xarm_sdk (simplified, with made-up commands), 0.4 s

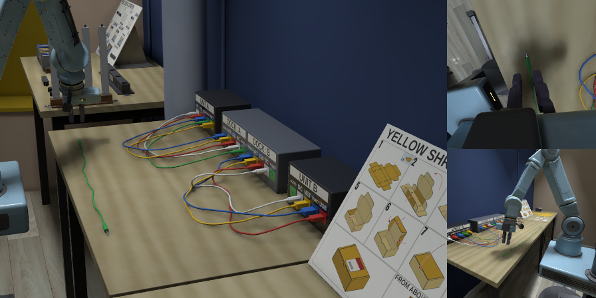R 348 251 81, 2 26 -97, 100 -6 0, 18. Base. Camera 125 -1620 608, 32 89 -32, 94 -34 0
arm.set_servo_cartesian([347.7, 250.8, 81.2, 179.8, -15.1, 86.6])
arm.set_gripper_position(210)
base.move(0.0, 0.0, 0.0)

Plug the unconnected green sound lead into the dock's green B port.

arm.set_servo_cartesian([351.3, 250.6, 30.5, 180.0, -15.0, 86.1])
base.move(0.0, 0.1, 0.0)
